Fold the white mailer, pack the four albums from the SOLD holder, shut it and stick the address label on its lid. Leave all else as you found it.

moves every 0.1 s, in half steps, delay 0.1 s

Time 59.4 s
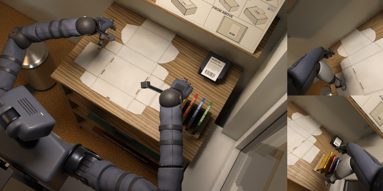C566 R541792374500600500549500587096t515488623i521606624m504606625r487607622l472604602e526760274 L472813456500600500451500413096t515512623i521394624m504394625r487393622l472396602e385794442

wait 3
Re502496499 Le498496501
Re503492498 Le497494502
Re505490496 Le497494502
R499502498e505490496 Le497494502
R500502500e505490496 L500502500e494490502
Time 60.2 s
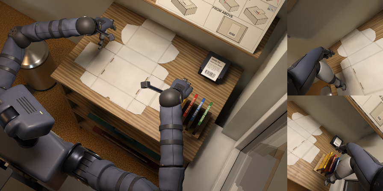C566 R541792374500600500549500587096t515488623i521606624m504606625r487607622l472604602e527759273 L473813456500600500451500413096t515512623i521394624m504394625r487393622l472396602e385793442

Re506488498 Le494488502
Re508484497 Le494488502
Re509482496 Le494486502
Re509482496 Le494484502
Re508480497 L500502500e494484502
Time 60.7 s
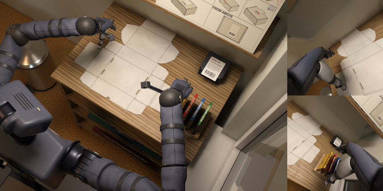C566 R541792374500600500549500587096t515488623i521606624m504606625r487607622l472604602e529755273 L472813456500600500451500413096t515512623i521394624m504394625r487393622l472396602e384790442

Re508480497 Le494484502
Re508480497 Le494482502
Re509480498 Le494482502
Re509480498 Le493482500
Re509478498 Le494482499
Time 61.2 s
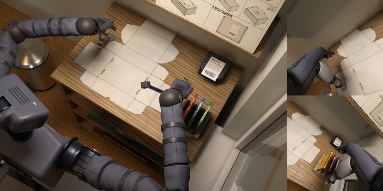C566 R541792374500600500549500587096t515488623i521606624m504606625r487607622l472604602e531750272 L473813456500600500451500413096t515512623i521394624m504394625r487393622l472396602e382785443

Re509478498 Le494482499
Re509478498 Le494480499
Re507476500 Le494480499
Re507476500 Le494480499
Re507478500 Le496480498
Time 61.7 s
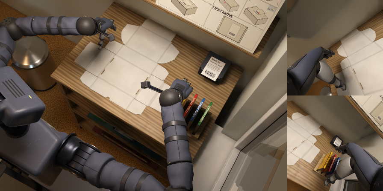C566 R541792374500600500549500587096t515488623i521606624m504606625r487607622l472604602e533744272 L473813456500600500451500413096t515512623i521394624m504394625r487393622l472396602e381780443

Re507478500 Le496478498
Re506478501 Le496478498
Re506478501 Le496482498
Re507480502 Le496482498
Re507478502 L498498501e498480497
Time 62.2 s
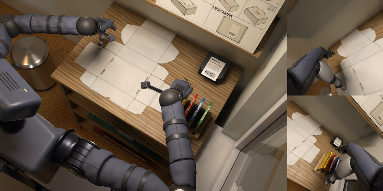C566 R541792374500600500549500587096t515488623i521606624m504606625r487607622l472604602e535738272 L473813456500600500451500413096t515512623i521394624m504394625r487393622l472396602e380774442

Re507476502 Le498478497
Re507474502 Le498478497
Re505478504 Le498480497
Re504482502 Le498486497
Re504486502 Le499490498
